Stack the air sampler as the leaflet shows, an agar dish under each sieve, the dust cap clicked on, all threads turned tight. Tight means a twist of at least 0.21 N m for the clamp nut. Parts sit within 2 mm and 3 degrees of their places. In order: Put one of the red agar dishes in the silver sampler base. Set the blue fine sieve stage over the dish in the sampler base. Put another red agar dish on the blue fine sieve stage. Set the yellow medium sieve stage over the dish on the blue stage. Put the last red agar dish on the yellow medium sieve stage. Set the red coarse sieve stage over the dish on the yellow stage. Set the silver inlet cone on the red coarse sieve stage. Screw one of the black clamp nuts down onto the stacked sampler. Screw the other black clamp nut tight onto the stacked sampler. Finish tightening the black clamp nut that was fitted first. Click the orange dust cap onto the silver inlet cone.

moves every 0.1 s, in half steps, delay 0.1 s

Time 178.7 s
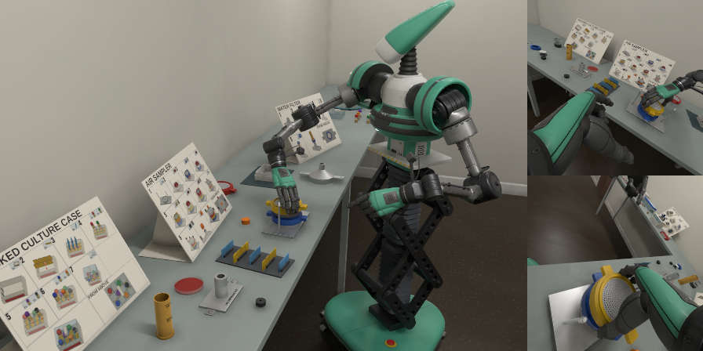C521 R523681653496600498538499407096t515492623i521612620m504613620r487609620l472608600e544626754 L579655599466557575591500541068t515509624i515397624m506456574r490460566l479461560e680653623

R502512499
R502510499
hold
hold
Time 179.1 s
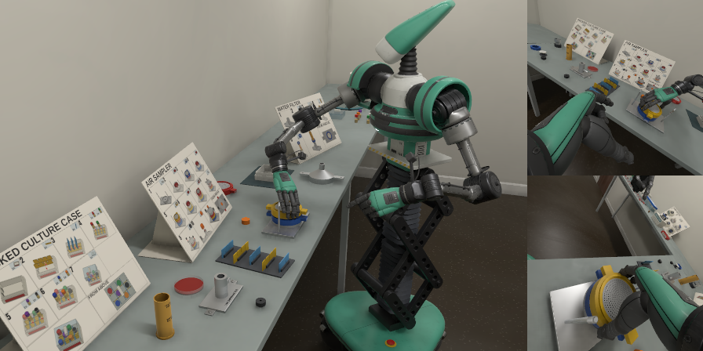C521 R524684653494600497538499407096t515492623i521612620m504613620r487609620l472608600e545628754 L579655599466557575591500541068t515509624i515397624m506456574r490460566l479461560e680653623

hold
hold
R501504502
hold
hold
Rt499525503i498490504m500493502r502491503
hold
hold
Rr502493502
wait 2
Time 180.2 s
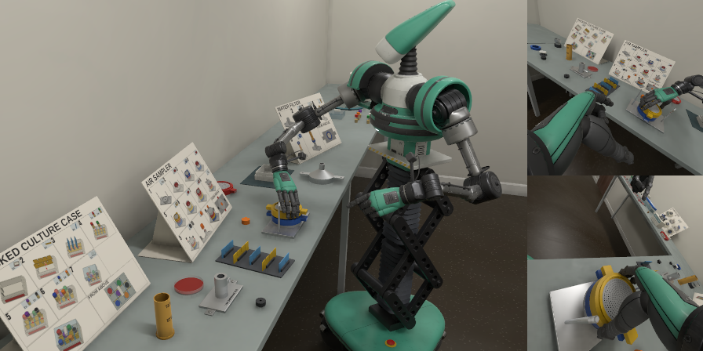C521 R524684653494600496538499407096t515492623i521612620m504613620r487609621l472608600e545628754 L579655599466557575591500541068t515509624i515397624m506456574r490460566l479461560e680653623

hold
hold
hold
hold
hold
hold
hold
hold
hold
hold
hold
hold
hold
hold
hold
hold
hold
hold
hold
hold
Rt499525502i499490503r501492502
hold
hold
hold
hold
hold
hold
hold
hold
hold
hold
hold
hold
hold
hold
hold
hold
hold
hold
hold
hold
hold
Rt498525502i499491503r502491502
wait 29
Rt497524502i499492503r502490503
hold
hold
Rr502491502
hold
hold
hold
hold
hold
hold
hold
hold
hold
hold
hold
hold
hold
hold
hold
hold
hold
hold
R500500500
R500496500
R499496498e495490496
R498496496
R498500496
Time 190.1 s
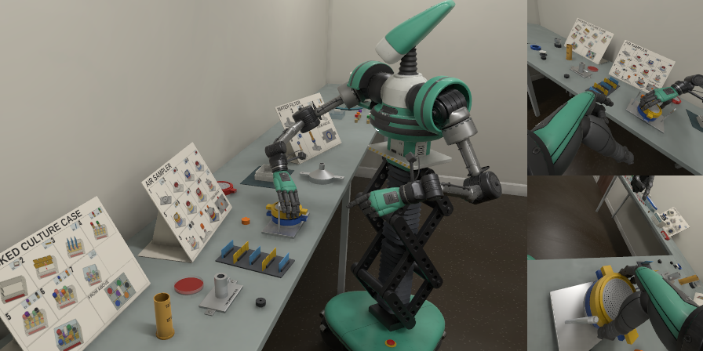C521 R524684653494600497538499407096t514492623i521613620m504613620r487609620l472608600e545627754 L579655599466557575591500541068t515509624i515397624m506456574r490460566l479461560e680653623

R502506499
R501506502
R501506502
hold
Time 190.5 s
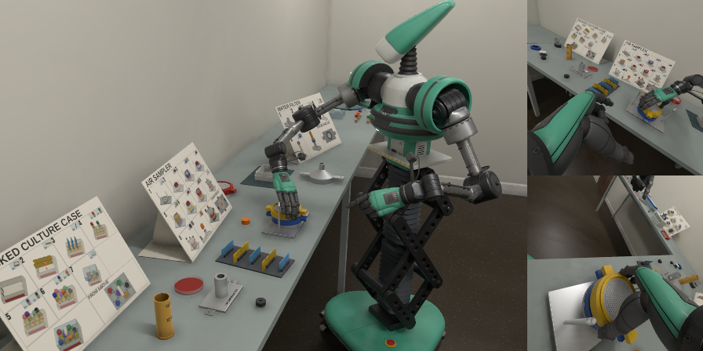C521 R523685652494600497538499407096t514492623i521613620m504613620r487609620l472608600e545627753 L579655599466557575591500541068t515509624i515397624m506456574r490460566l479461560e680652623

Rt499524502r502490503
hold
hold
Rm500494501r502491502
hold
hold
hold
hold
Rt500524502
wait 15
Rt500524502i499493502r501491503
hold
hold
hold
hold
R501504502502502499500
hold
hold
hold
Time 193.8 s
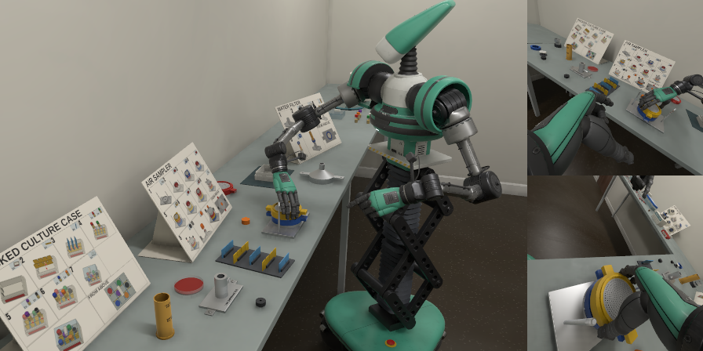C521 R523685653494600498537500407096t515493623i521613619m504614620r487610621l472608600e545627753 L579655599466557575591500541068t515509624i515397624m506456574r490460566l479461560e680652623

hold
R501504502500500504500
R501502502501500506500
hold
R500500500t499518502i499494502m500495501r501493502
Rt499506501i500498501m500498500r500498501
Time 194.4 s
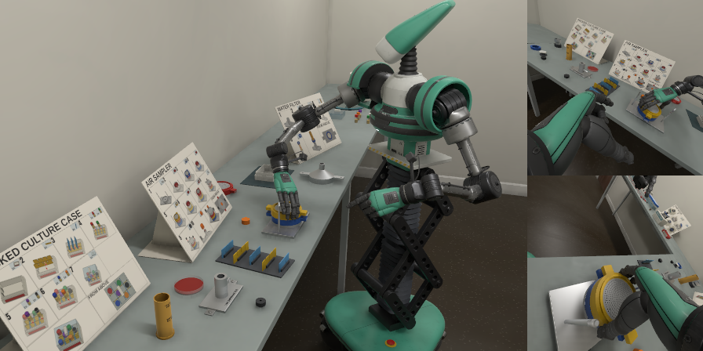C521 R523685653492600498537501407096t516493623i521613619m504614620r487610621l472608600e545627754 L579655599466557575591500541068t515509624i515397624m506456574r490460566l479461560e680652623

Rt500499500i500501500m500501500r500501500
Rt500499500i500501499m500501499r500501499l500502499
Rt500499500i500502498m500502498r500502499l500503498
Rt500499500i500502498m500503498r500502498l500503498
Rt500495499i500506496m500506496r500505497l500504497
Rt500487494i500512491m500511492r501507494l500509493
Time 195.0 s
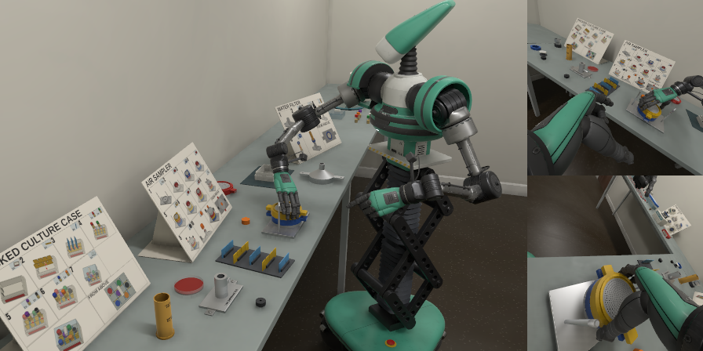C521 R523685653492600498537501407096t515489623i521615617m503616618r486612619l472610599e545627754 L579655599466557575591500541068t515509624i515397624m506456574r490460566l479461560e680652623

Rt499486493i500510494m500508495r501506495l500505496
Rt497491494i500505497m501503498
Rt499497497i500499501m501498502
Rt501499499i500497502m500497503
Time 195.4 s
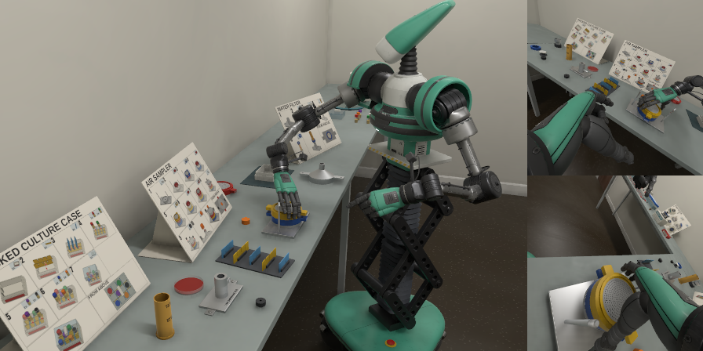C521 R523685653492600498537501407096t514475616i521627610m504626612r487619614l472616593e545627754 L579655599466557575591500541068t515509624i515397624m506456574r490460566l479461560e680652623

Ri500496503m500496503
Rt501500500i500496503m500496503
Ri500496504m500496503
Ri500496503
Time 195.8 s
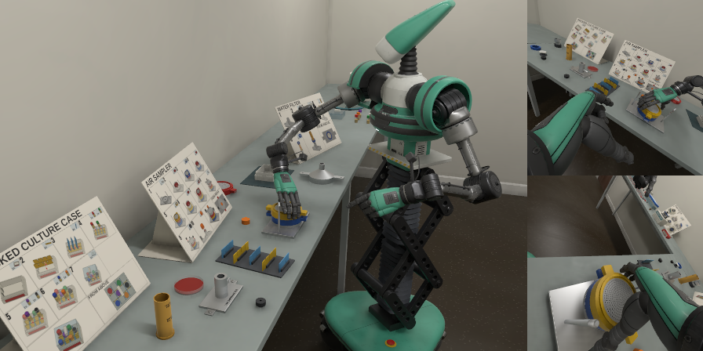C521 R523685653492600498537501407096t515474615i521622614m504621616r487620613l472616593e545627754 L579655599466557575591500541068t515509624i515397624m506456574r490460566l479461560e680652623

hold
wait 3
R500498500
R500494500
R500488500
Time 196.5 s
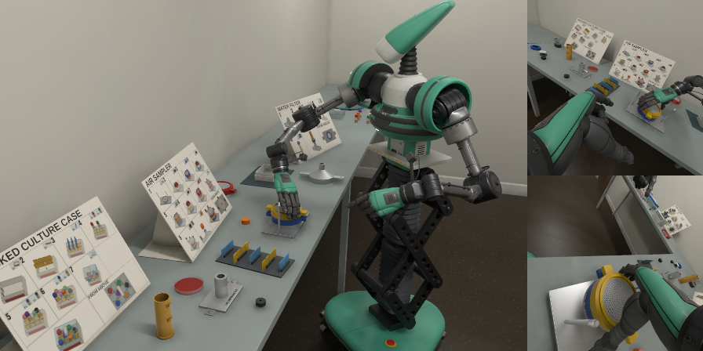C521 R523685653492600498537501407096t515475615i521619616m504619618r487620613l472616593e545627754 L579655599466557575591500541068t515509624i515397624m506456574r490460566l479461560e680652623

R500478500
R500468500
R500454500
R500448500
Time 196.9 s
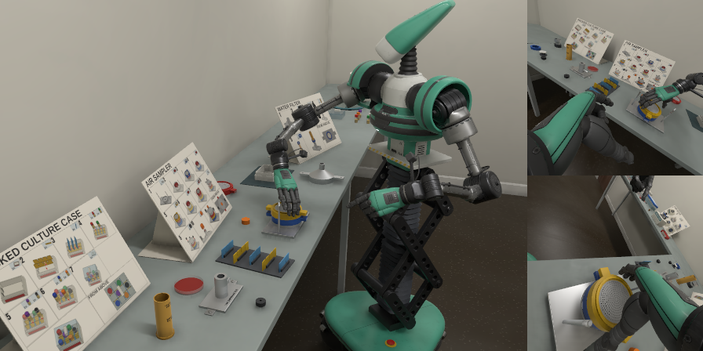C521 R523681653492600498537501407096t515475615i521619616m504619618r487620613l472616593e544625754 L579655599466557575591500541068t515509624i515397624m506456574r490460566l479461560e680652623

R500466500
R500488500
hold
hold
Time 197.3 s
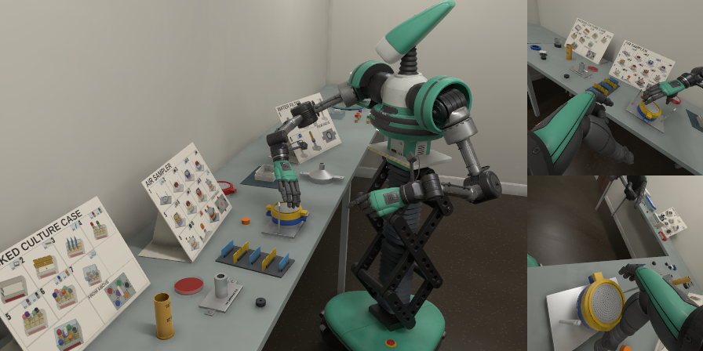C521 R523674653492600498537501407096t515475615i521619616m504619618r487620613l472616593e543623755 L579655599466557575591500541068t515509624i515397624m506456574r490460566l479461560e680652623

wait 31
R499490516497508495500 L500494500
R497478533494516488500 L500488500
R494470548493522481500 L501482502
R494468557492526480500 L501480502
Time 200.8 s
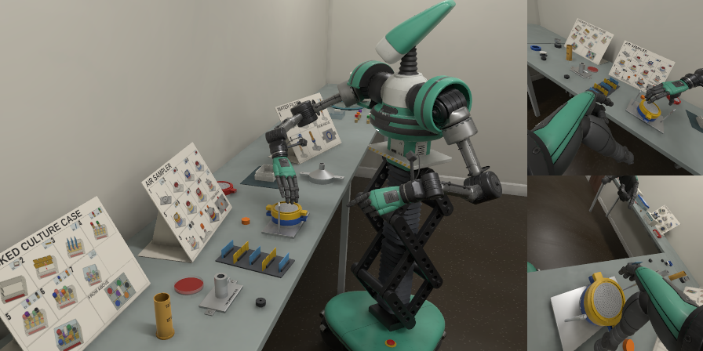C521 R523670659499600495527495404096t515475615i521619616m504619618r487620613l472616593e544623763 L579653599466557575591500541068t515509624i515397624m506456574r490460566l479461560e680652622

R495468559491528478500 L500480500
R494468557491528478500e513488572 L500480500
R494466557492528480500 L500480500
R494466557493528479500 L500480500
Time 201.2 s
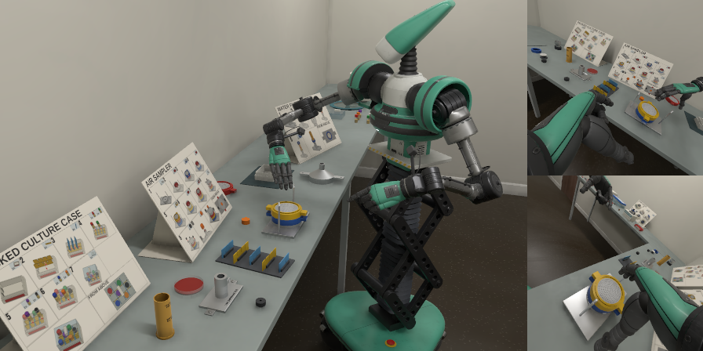C521 R523664669511599488508487401096t515475615i521619616m504619618r487620613l472616593e546622775 L579649599466557575591500541068t515509624i515397624m506456574r490460566l479461560e680652621

R494466557492528477500 L500480500
R494468557491528478500 L500480500
R495468559491528478500 L500480500
R497468558491528478500 L502480499
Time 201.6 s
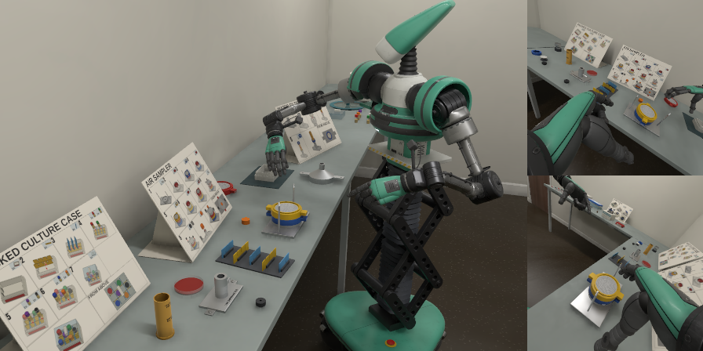C521 R522656683525594476482480404096t515475615i521619616m504619618r487620613l472616593e553617792 L579645599466557575591500541068t515509624i515397624m506456574r490460566l479461560e680651619

R497466558492528480500 L502480499
R495468559493528479500 L500480500
R494468557492528477500 L500480500
R496468556491528478500 L500480500
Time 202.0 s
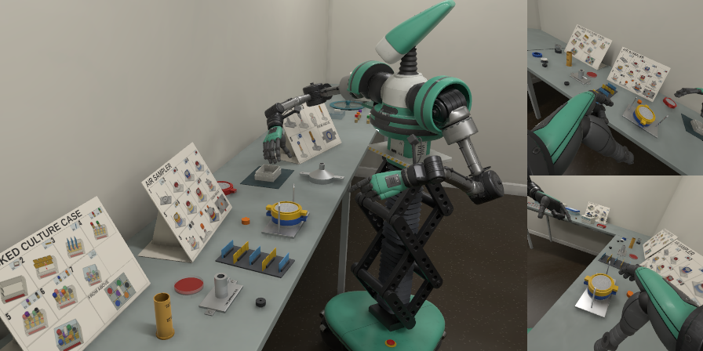C521 R521650694532588466461479410096t515475615i521619616m504619618r487620613l472616593e558612802 L579641599466557575591500541068t515509624i515397624m506456574r490460566l479461560e679650618

R497468558492528480500 L500480500
R495468559492528480500 L501480502
R495466559491528478500 L501480502
R497466558491528478500 L500480500
